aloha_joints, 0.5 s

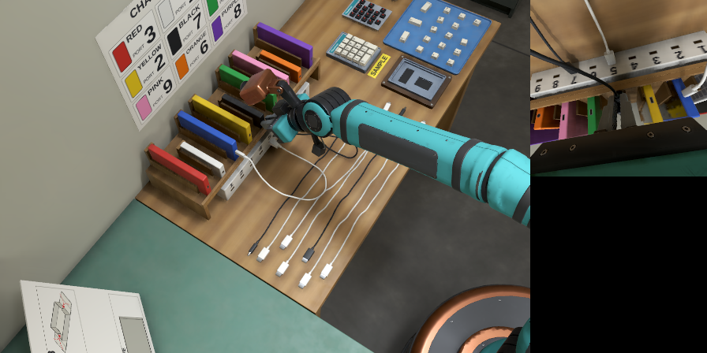R joints 12 4 108 15 24 -21, 822 -142 108, 71 -4 -71, 6 100 0, 8. Camera 380 472 1199, 30 -39 -87, -86 -51 -6
[0.216, 0.073, 1.877, 0.270, 0.420, -0.358, 0.07]

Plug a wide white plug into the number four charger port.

[0.216, 0.074, 1.877, 0.271, 0.421, -0.358, 0.21]
